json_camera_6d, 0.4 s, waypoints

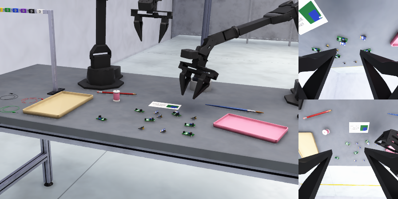R 3 -224 1210, -7 97 23, 96 13 -24, 66. L 141 -20 1170, -38 92 -2, 72 29 -63, 48. Camera 413, 2 -95 -30
{"right": {"position": [0.003, -0.224, 1.210], "rotation": [0.258, -0.208, 0.943, 0.963, 0.127, -0.236], "gripper": 0.066}, "left": {"position": [0.141, -0.020, 1.170], "rotation": [0.581, 0.255, 0.773, 0.718, 0.286, -0.635], "gripper": 0.048}}

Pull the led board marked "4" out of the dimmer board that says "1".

{"right": {"position": [0.004, -0.224, 1.210], "rotation": [0.258, -0.207, 0.944, 0.963, 0.127, -0.236], "gripper": 0.066}, "left": {"position": [0.110, 0.026, 1.186], "rotation": [0.660, 0.425, 0.619, 0.558, 0.273, -0.783], "gripper": 0.048}}
